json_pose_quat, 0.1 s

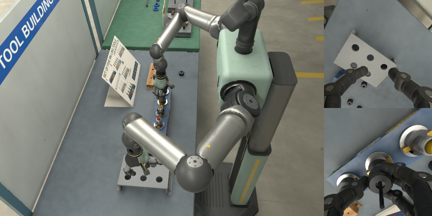R 419 -254 143, 1 0 -100, 53 85 1, 31, tips 0 -22 144, 23 13 145, 0 27 147, -23 10 144. L 453 350 315, 1 0 -100, 85 52 1, 32, tips 0 26 145, 23 -103 129, 0 -24 146, -23 -102 129. Base. Camera 259 891 1346, 9 -65 -75, -99 -9 -5
{"right": {"position": [0.419, -0.254, 0.143], "rotation": [0.002, 0.278, 0.961, 0.002], "gripper": 0.031, "thumb": [0.000, -0.022, 0.144], "index": [0.023, 0.013, 0.145], "middle": [0.000, 0.027, 0.147], "ring": [-0.023, 0.010, 0.144]}, "left": {"position": [0.453, 0.350, 0.315], "rotation": [0.004, 0.489, 0.872, 0.001], "gripper": 0.032, "thumb": [0.000, 0.026, 0.145], "index": [0.023, -0.103, 0.129], "middle": [0.000, -0.024, 0.146], "ring": [-0.023, -0.102, 0.129]}, "base": [0.000, 0.000, 0.000]}

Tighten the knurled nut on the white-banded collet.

{"right": {"position": [0.419, -0.254, 0.144], "rotation": [0.002, 0.501, 0.866, 0.001], "gripper": 0.016, "thumb": [0.000, 0.009, 0.128], "index": [0.023, 0.001, 0.140], "middle": [0.000, 0.000, 0.138], "ring": [-0.023, 0.004, 0.141]}, "left": {"rotation": [0.005, 0.489, 0.872, 0.001], "index": [0.023, -0.103, 0.128]}}
